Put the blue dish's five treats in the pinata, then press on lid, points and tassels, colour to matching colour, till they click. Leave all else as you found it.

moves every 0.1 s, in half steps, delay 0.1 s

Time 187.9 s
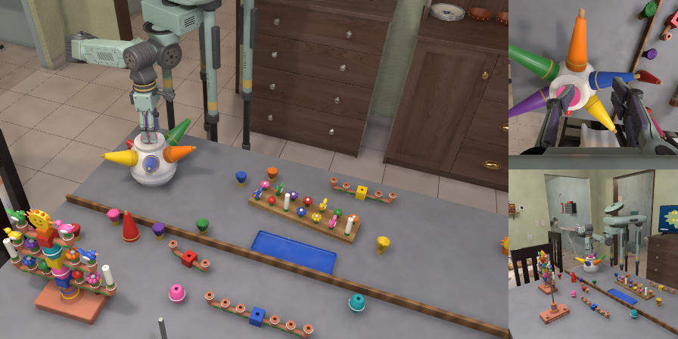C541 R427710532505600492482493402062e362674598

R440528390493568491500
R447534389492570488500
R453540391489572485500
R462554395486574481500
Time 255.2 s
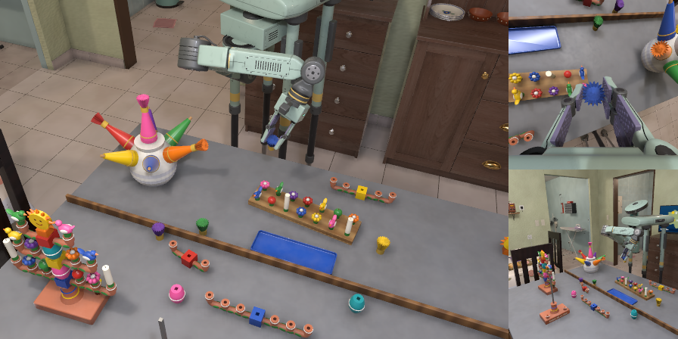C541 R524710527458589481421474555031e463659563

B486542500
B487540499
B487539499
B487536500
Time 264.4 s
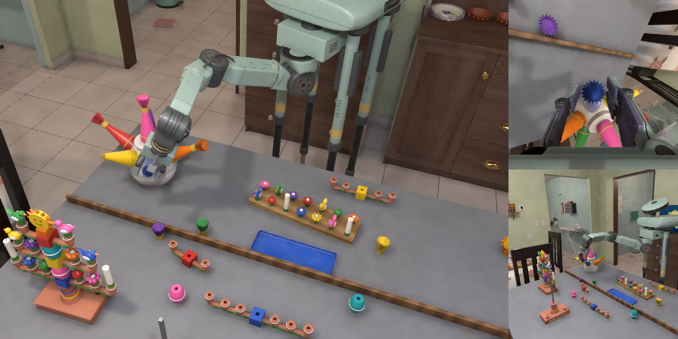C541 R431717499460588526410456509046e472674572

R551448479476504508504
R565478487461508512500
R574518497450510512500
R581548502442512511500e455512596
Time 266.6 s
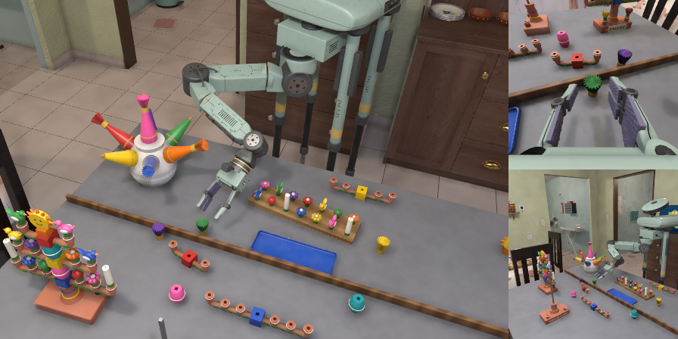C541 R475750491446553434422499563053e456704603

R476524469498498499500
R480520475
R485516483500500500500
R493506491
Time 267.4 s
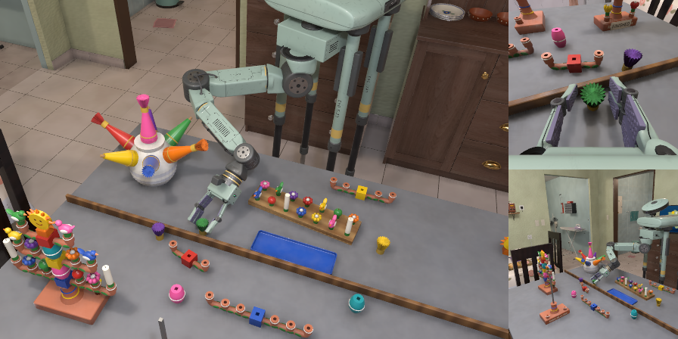C541 R469756483447553434422500563053e456708600

hold
hold
hold
hold
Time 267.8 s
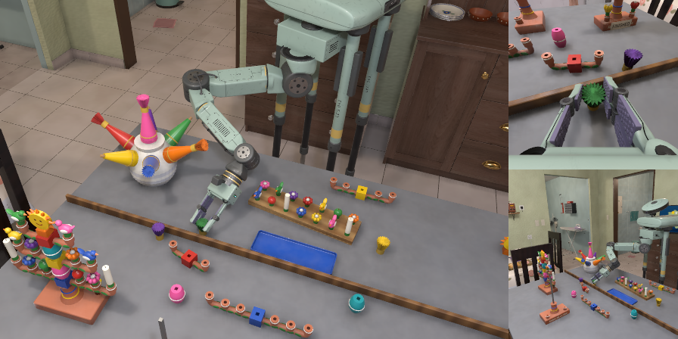C541 R469756483447553434422500563032e456708600

hold
hold
R501480503
R504458506504496501500
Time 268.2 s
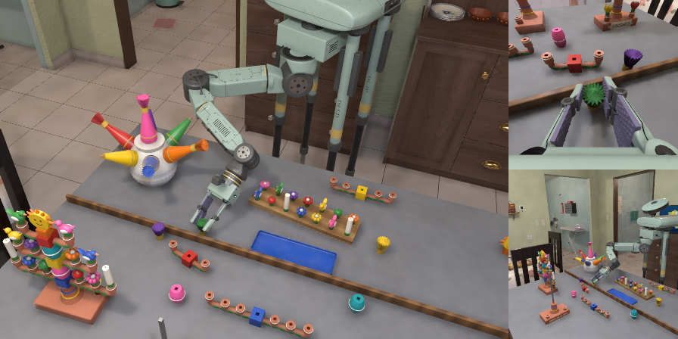C541 R469756483447553434422500563030e456708600

R512434518516488504500
R521422534529478509500
R532412556542466512500e513368544
R540414572552454516500e523360561
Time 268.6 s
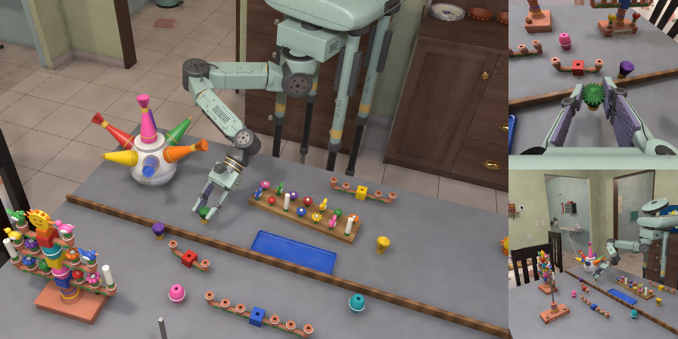C541 R472744487450558436417491555030e456696604

R544420584554446517500e521410573
R541424593552440516500e517448582
R534436599548438515500e508488583
R530444604544434515500e506508584
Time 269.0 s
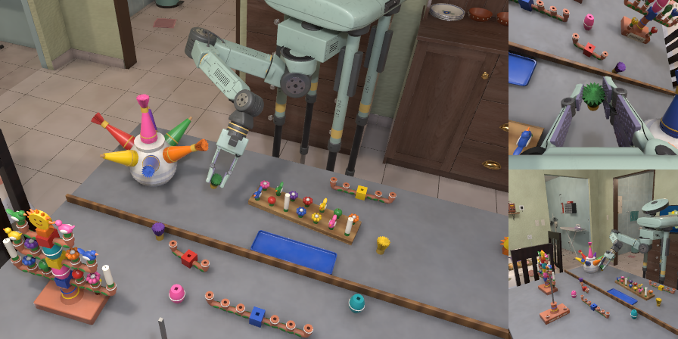C541 R481726505465575445407466513030e460675619

R526452614541430516500e510514588
R520458618536430517500e514516589
R514466622533428515500
R507472623531426514500e523528593
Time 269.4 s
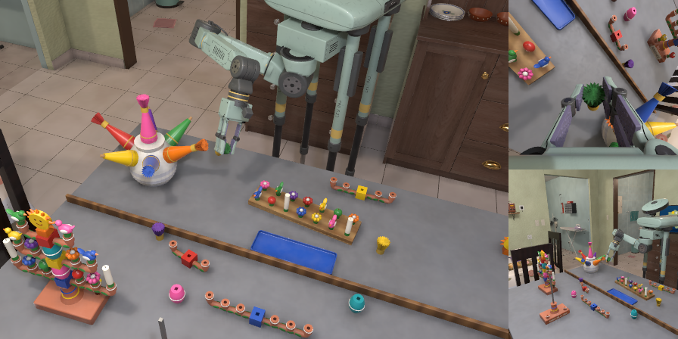C541 R486715528480587454420459457030e462677638

R502478626527424513500e526542592
R496484623523424511500
R485490621522422511500
R474496615520422510500e537542570
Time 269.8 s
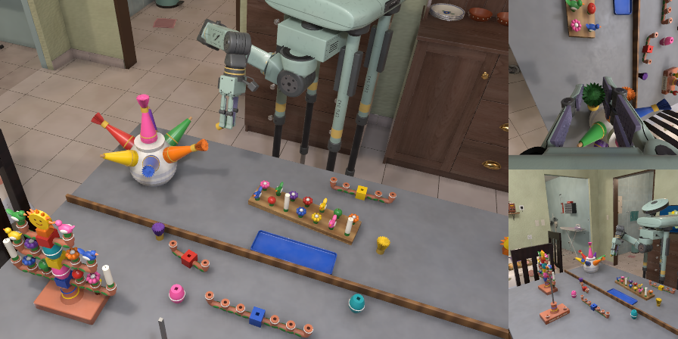C541 R487710555493593464461464416030e468687657

R461502605519422507500e556504582
R450506594515422506500e563480574
R438512581512426503500e556474559
R433516562508436501500e536478534
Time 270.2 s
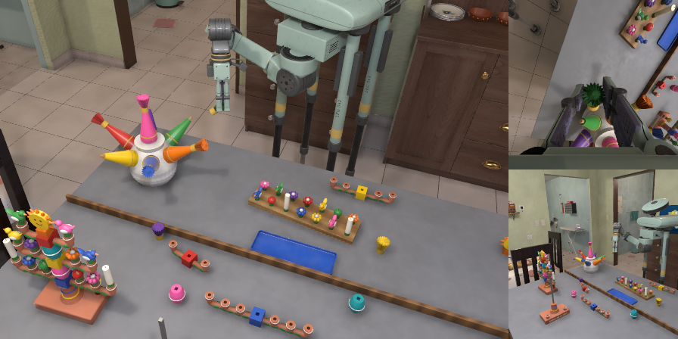C541 R479710577505597474517474405030e478692674

R437522535506454502500e517478511
R446524511504472501500e504478500
R461522495502486501500e495486491
R472518489501494503500
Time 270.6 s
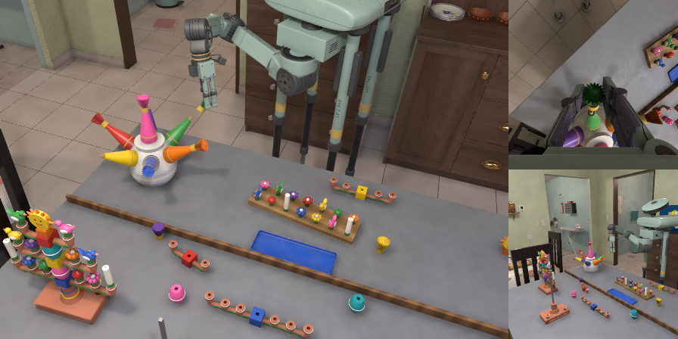C541 R466714586513597482549478416030e483687677

R484510492
hold
hold
hold
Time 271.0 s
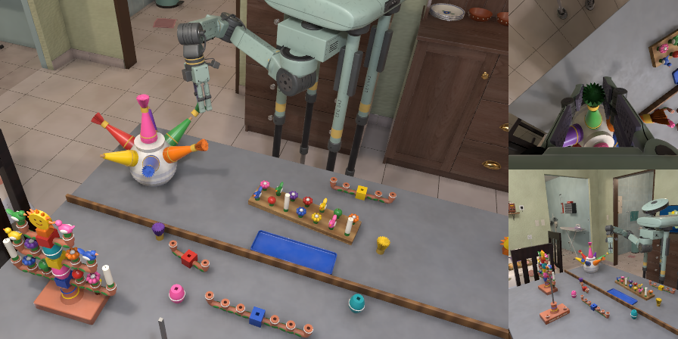C541 R462716584513598483552479417031e481687676

hold
R499502497
R497506497498498499500
R495508496
R493508495
R492506493
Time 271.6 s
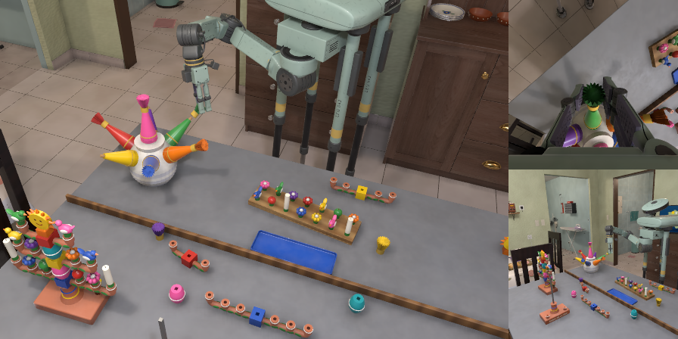C541 R462717584513597482552478418031e481688676

R494504493
R495504496
R494504498
R495504496
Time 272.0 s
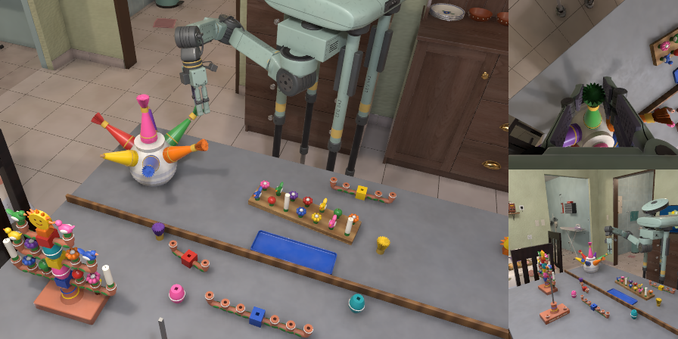C541 R461718582513597482552478418031e480688674

R495504496
R493506495
R493506495
R496504494
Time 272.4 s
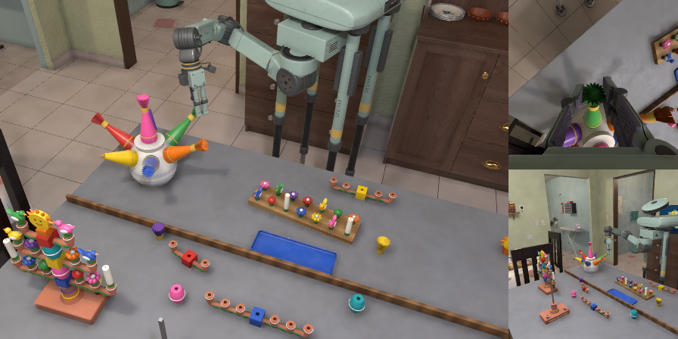C541 R459719582513597482552478418031e479689674

R502500501
hold
hold
hold
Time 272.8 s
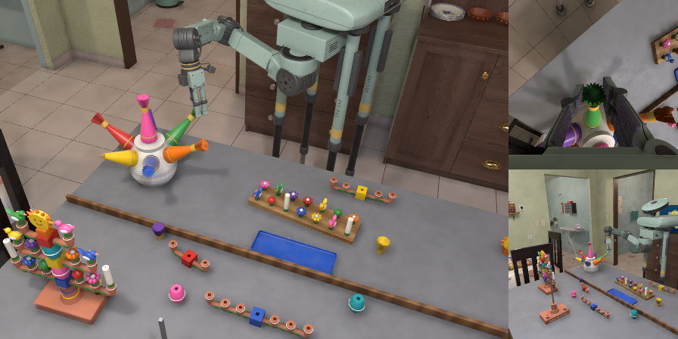C541 R459719581513597482553478418031e479689674

hold
hold
R502498501
R504498501
hold
hold
hold
R500500500
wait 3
R502500501500500500513
hold
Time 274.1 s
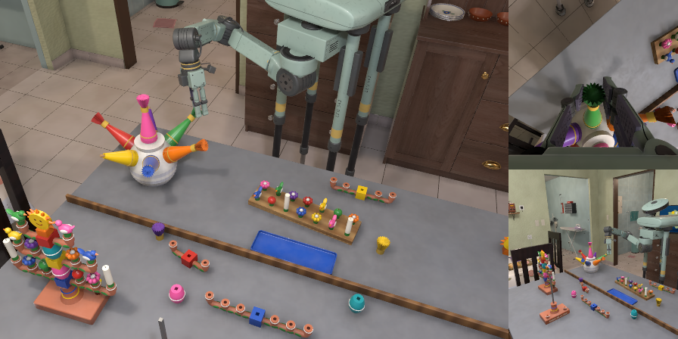C541 R459719581513597482552478418031e479689674

R503498503
hold
hold
hold
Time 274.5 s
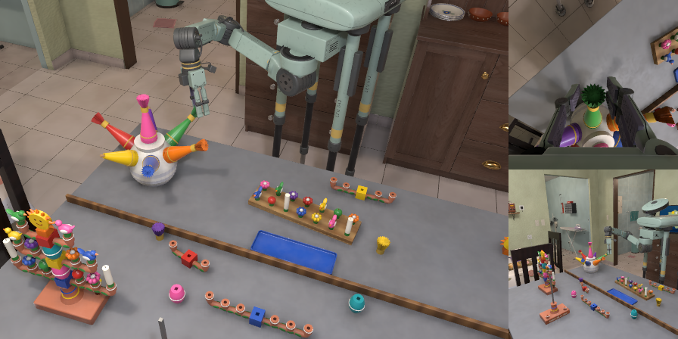C541 R460719582513597482552478418044e479689674

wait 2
R497480503500500500505
R493456506500502500500
R487434499494514498500
R483426483492528493503
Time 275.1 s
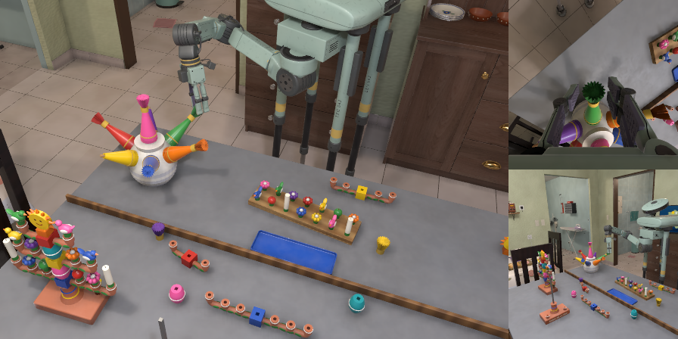C541 R459715582513597482552478418049e479687673

R481440439496544488500e486444460
R480462393500558485500e471432431
R479480369504560484500e463432408
R480488370506556485500e456458394
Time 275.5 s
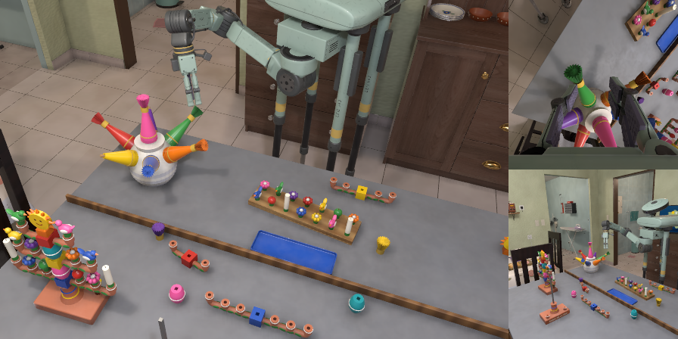C541 R455702570514596475522472407052e476675665

R480492370507556488500e453478385
R481498368509556488500e451498373
R482502366511556487500e462496369
R481510368513556488500e470504363
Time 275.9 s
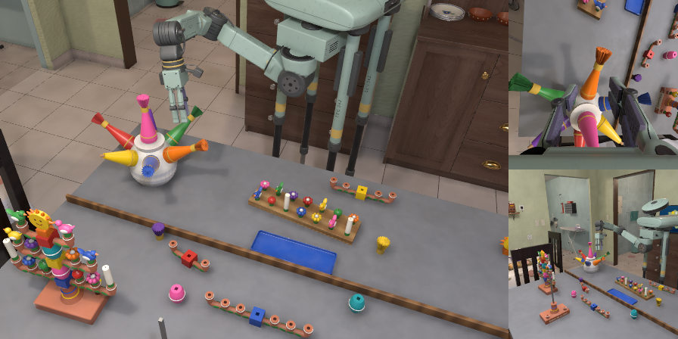C541 R451700542514596475480478404052e466669640

R480516365514560491500e483502358
R479526369514564491500
R478538375516568493500
R475552378517572494500
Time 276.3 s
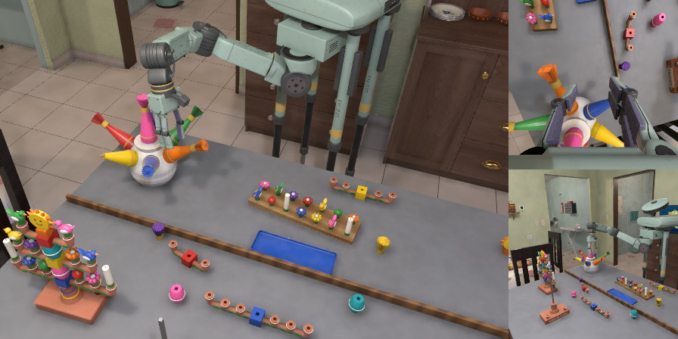C541 R447703514513597481440492420052e463669609

R474570386519576497500
R472584401521580502500
R473600416522582504500
R473608431519576507500
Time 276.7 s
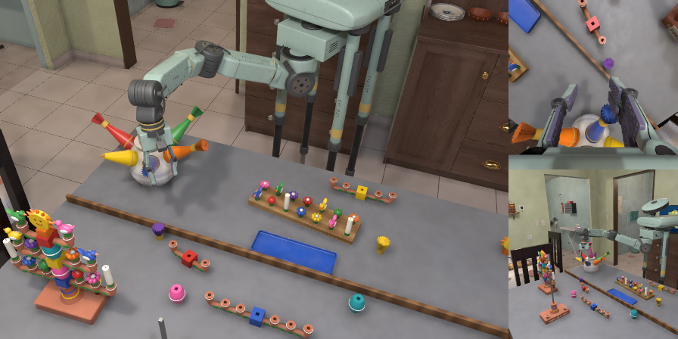C541 R441716490508599490407504465052e469673579

R477604448514562508500
R484590466510544508500
R490570483506526507500
R494548493503512503500
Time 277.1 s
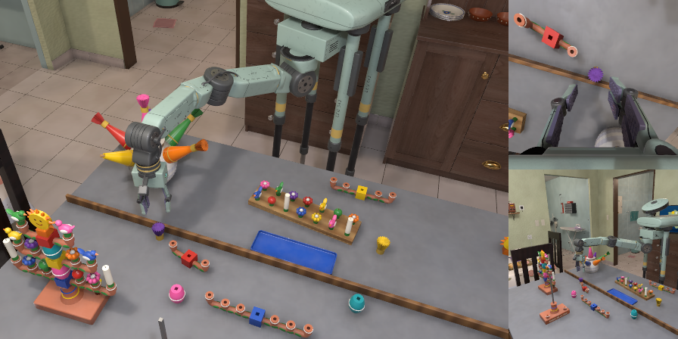C541 R437737479502600499401502510052e477685559

R499522497
R501508498
R500502500499500502500
hold
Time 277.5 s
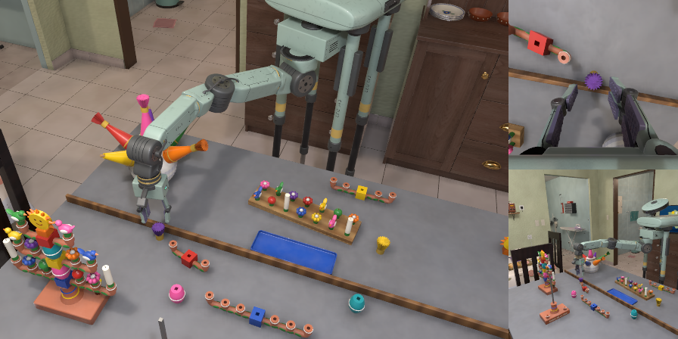C541 R437743478501600500401501515052e478688558

hold
hold
R500514500e501516498
R500530500
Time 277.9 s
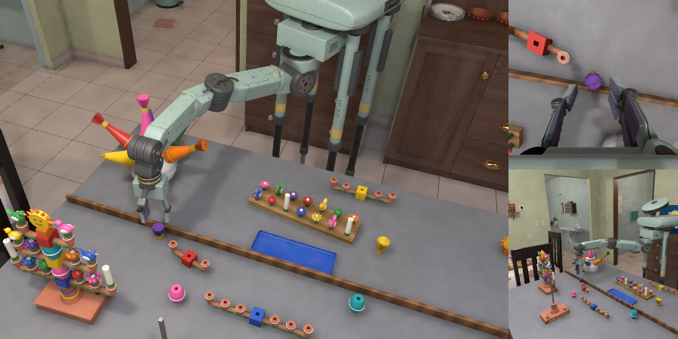C541 R437743478500600500401500515052e477688558

R500544500
R499546502
R499540502
R500528500
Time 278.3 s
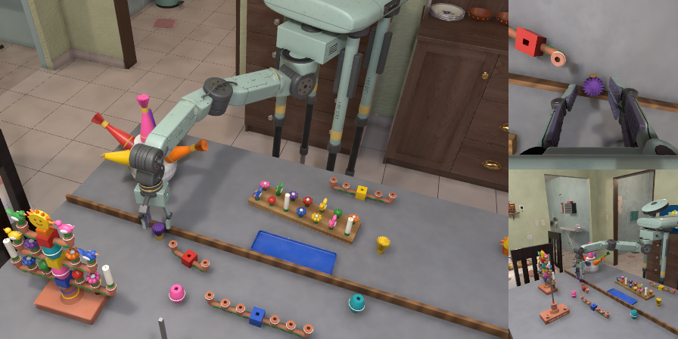C541 R437751478500600500401500515052e476692559

R500514500
R500504500
hold
R500500500500500500474
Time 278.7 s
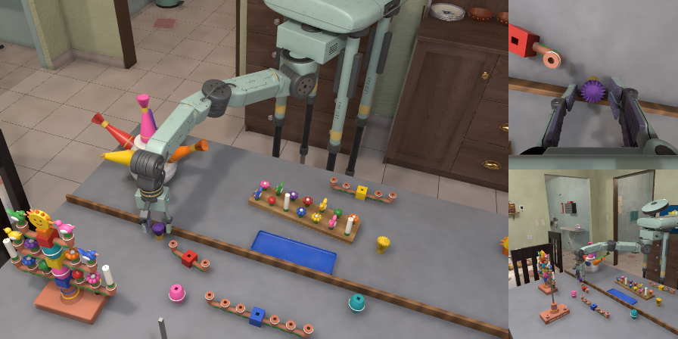C541 R437755478500600500401500515052e475694560

hold
hold
hold
hold
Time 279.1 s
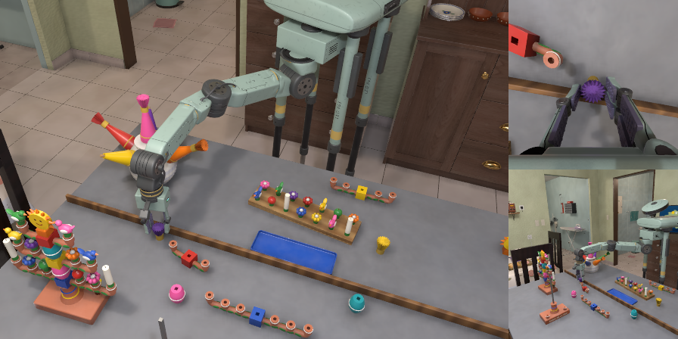C541 R436755478500600500401500515037e475694560

hold
hold
hold
R500500500500500500495
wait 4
R500480500
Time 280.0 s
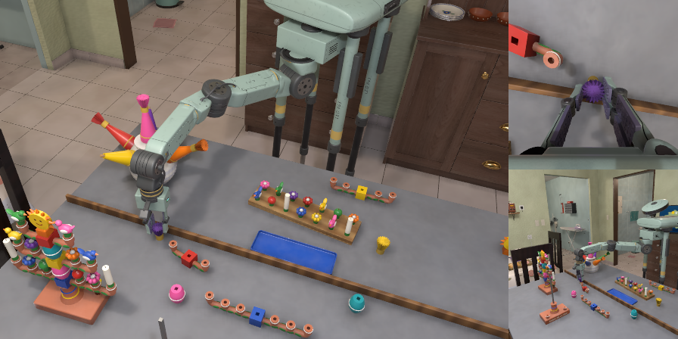C541 R436755478500600500401500515031e475694560

R504456501498498499500
R511430504488494497500
R520414510476490495500
R529402520464484494500
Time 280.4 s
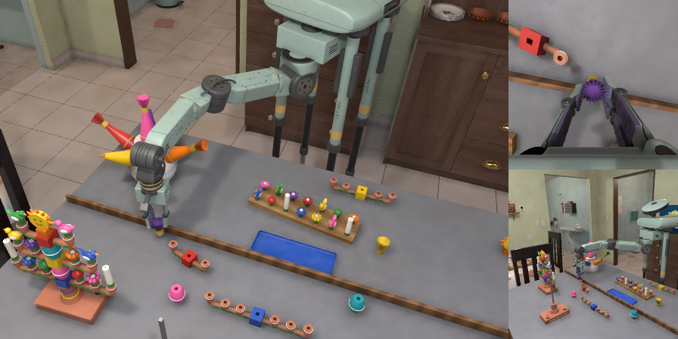C541 R438747478501600497401501513031e474689563

R537398532455480493500
R540396552450476495500
R537400570449474499500
R529414589454476503500
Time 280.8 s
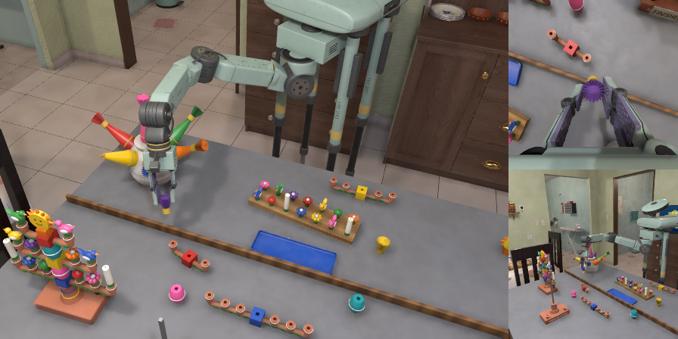C541 R445726485505594467400505498031e463678592

R521430601458478507500
R512444610464480509500
R506456621468482511500
R496468623472486511500
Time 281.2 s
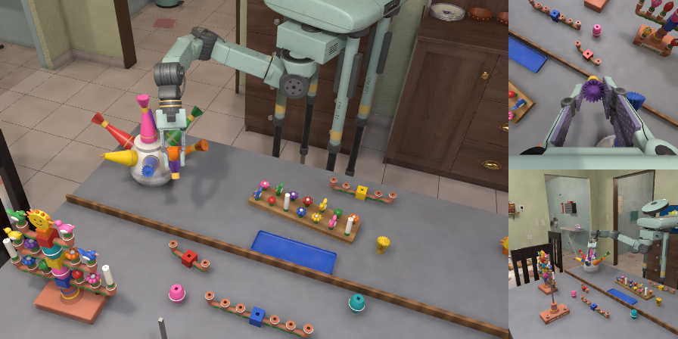C541 R449710506507580441402496482031e460680629

R488478622476490508500
R479486625481494505500
R472490626482498502500
R464496623486500497500
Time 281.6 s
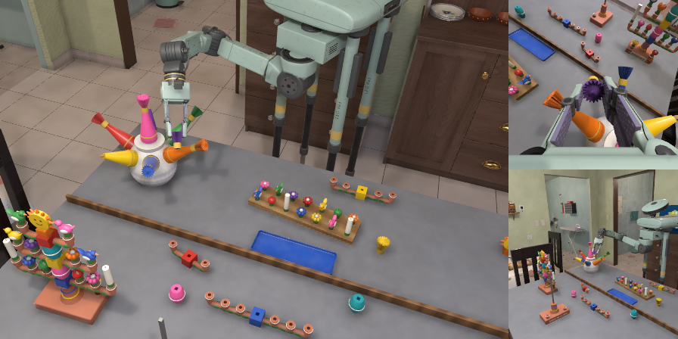C541 R447704532507568427404485477031e467693658

R458502623488502491500
R452506621492504488500
R447510619493506486500
R442514619494508483500
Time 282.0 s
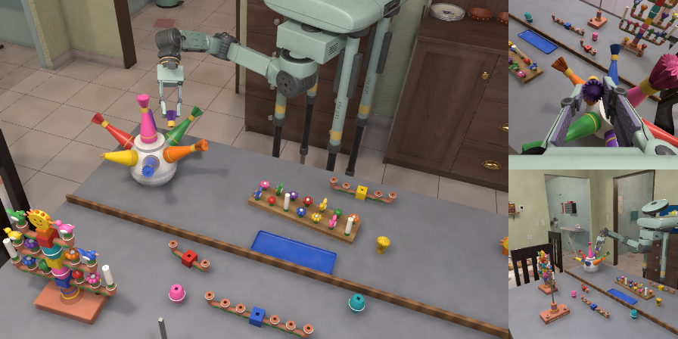C541 R439704558508561421403488480031e478707675

R441516617495510481500
R437516615497510480500e527516524
R436518614498512478500e516500515
R437520606499512476500
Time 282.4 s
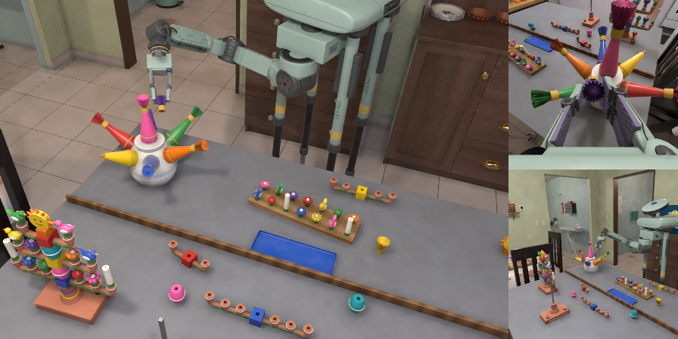C541 R427707583511556418401500487031e485714681

R437522600501510477500
R449526575502508479500
R460530547500508483500
R478528513500506489500
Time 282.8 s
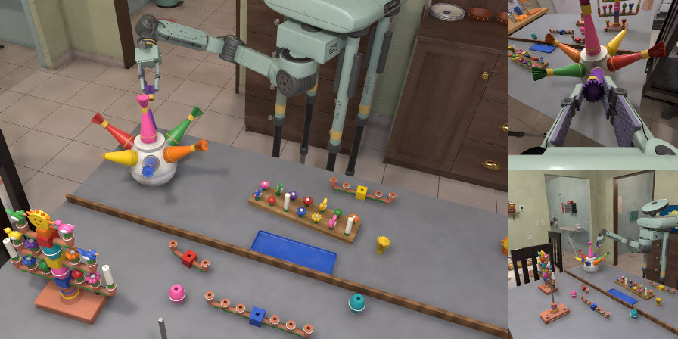C541 R414711604514554417402517494031e484713681

R493524491
R500514485
hold
hold
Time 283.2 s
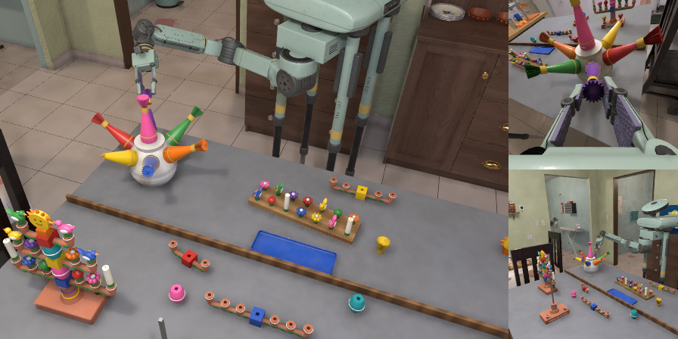C541 R411716604515553416402522497031e483715680

R500500500
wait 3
R501504498
R501508496502502501500
R501508492
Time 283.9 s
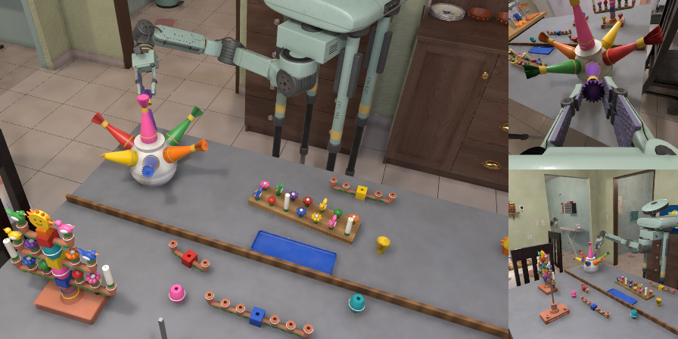C541 R411716603514553416402522497031e483715680

R501506492
R501504492
R500504494
R502504494
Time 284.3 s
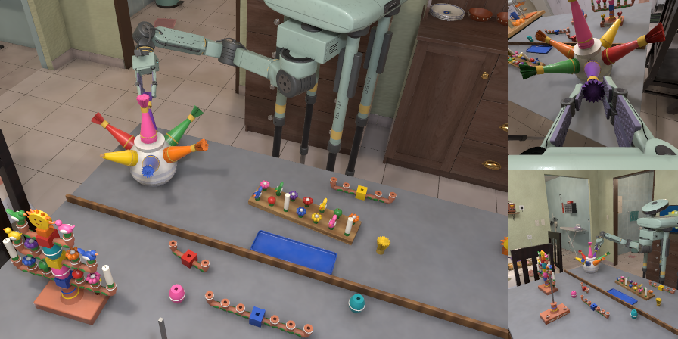C541 R412718602513554417402521498031e484716680

R502504494
R501504492
R502506490
R501506492
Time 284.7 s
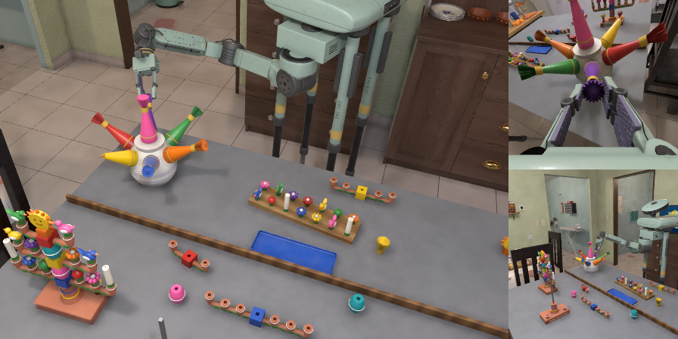C541 R412718600513554417402521498031e484717680

R500504494
R501506492
R501506492
R500500500
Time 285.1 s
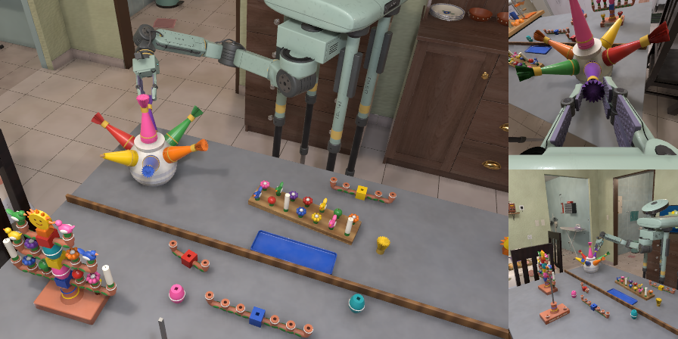C541 R412719599513554417402521498031e484717680

hold
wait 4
R500502500
hold
hold
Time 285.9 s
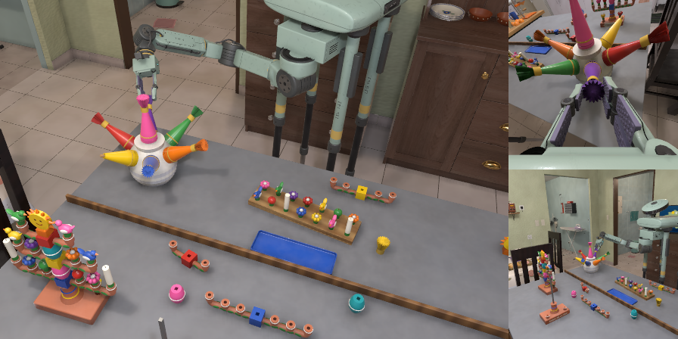C541 R412719599513553417402521498031e484717680

R500500500500500500500
hold
hold
R499500502
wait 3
R499500502500500500513
hold
hold
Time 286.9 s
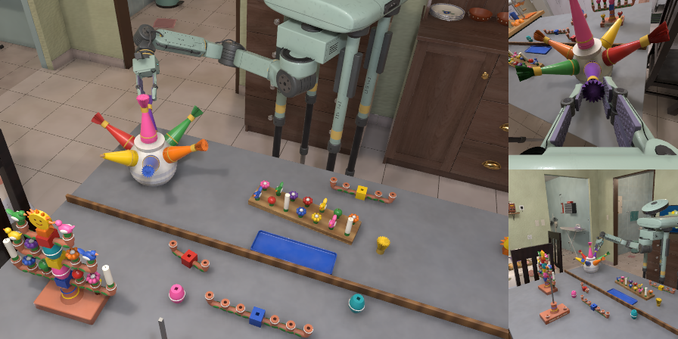C541 R412719600513553417402521498033e484717680

hold
hold
hold
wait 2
R498486521500500500505
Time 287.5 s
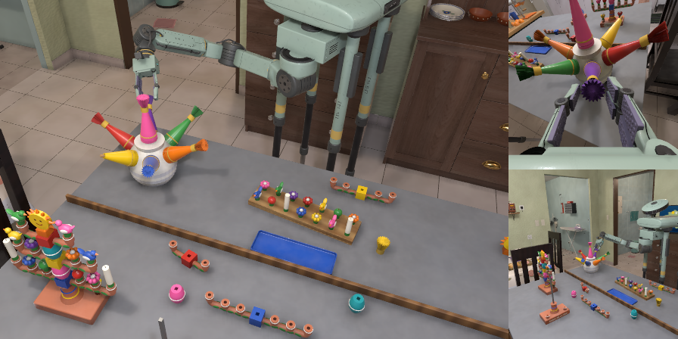C541 R412719600513553417402521498045e484717680

R495470541500500500508
R498454549501500498500
R508446535503500497500
R531452476505502493500
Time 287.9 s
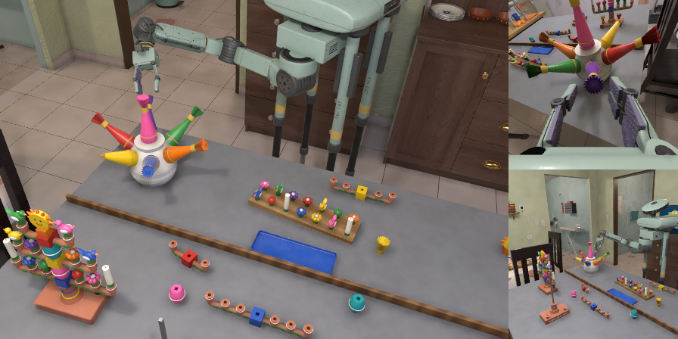C541 R412713607513553417402522498053e484714681

R553462414506502490500
R567470378509502488500
R571470369509502488500
R570470371509502488500e478458479
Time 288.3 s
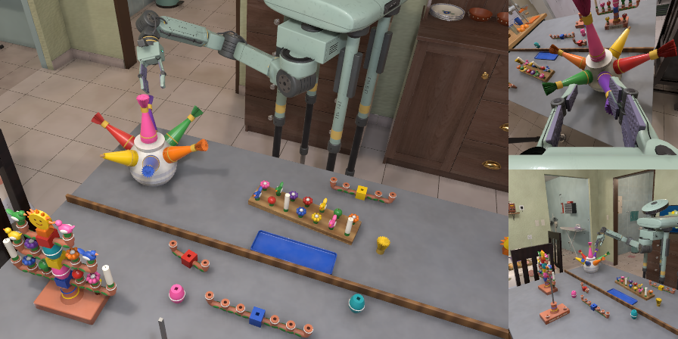C541 R421704593516557419404528501053e484708681

R570472371509502488500e476448473
R573470370507502488500e470444462
R573468370507504488500
R573468374509504488500
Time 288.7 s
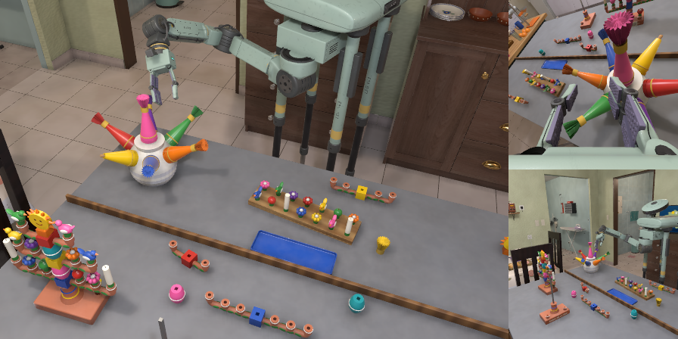C541 R437698565520561423407536504053e478697675

R578466374509504488500
R580464374511504489500
R582462375510504491500
R583464378509506493500
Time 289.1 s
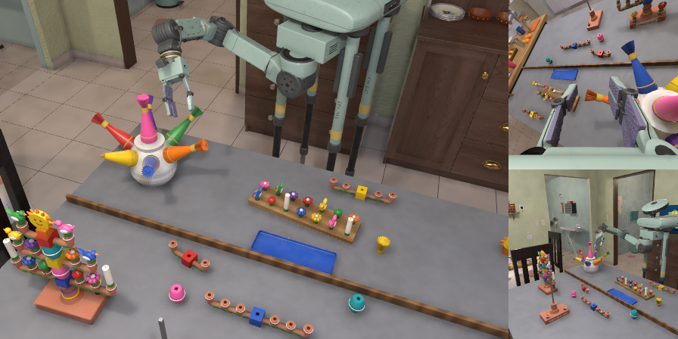C541 R453691539523565428410543510053e471683661

R584466379509506493500e474448397
R589466378509506493500e467472382
R591468379509506495500e463496365
R590472385510508497500e473500360
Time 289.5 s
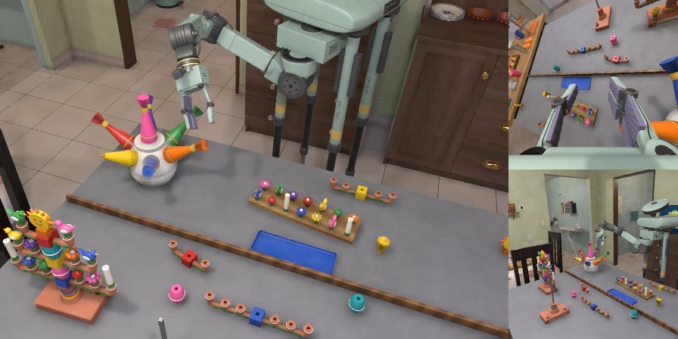C541 R471684513524570432413547517053e466671639

R593476389512508498500e489496354
R601478391512510503500e502496348
R608484394510510506500e516502341
R613494409511512511500e532502349
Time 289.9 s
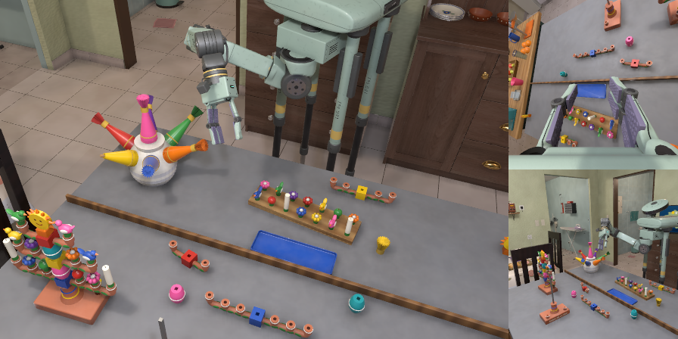C541 R492678489521576438415545527053e463671607

R621506423510512517500e548496356
R626526453511514528500e556494374
R630544482509514536500e559498390
R623562516507514543500e560496408
